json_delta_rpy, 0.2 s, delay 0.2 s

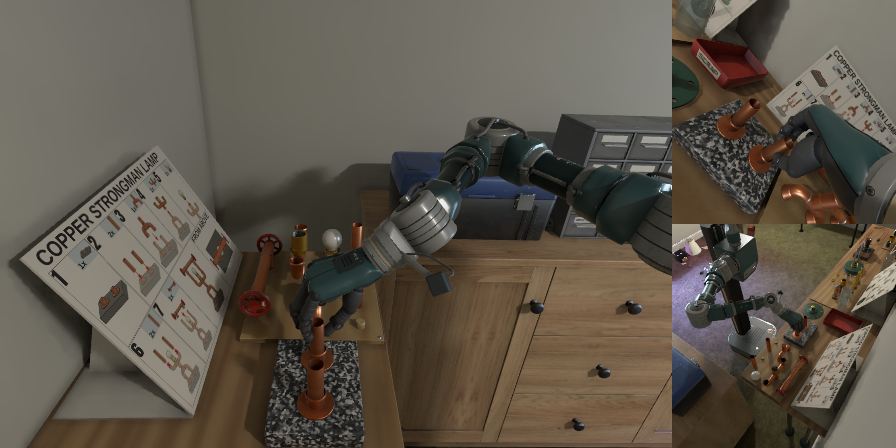R 558 -201 906, 27 -5 -96, 94 21 26, 15, tips 14 30 124, 22 60 125, 4 59 125, -10 40 66, -21 39 59. Base. Camera 592 259 1327, -11 -88 -46, -99 11 3

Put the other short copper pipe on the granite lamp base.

{"arm": {"position": {"x": 0.5, "y": -0.1, "z": -0.3}, "grip": 0.03, "thumb": {"thumb_x": -1.2, "thumb_y": -1.5, "thumb_z": -0.4}, "index": {"index_x": 0.4, "index_y": 1.2, "index_z": 0.8}}}
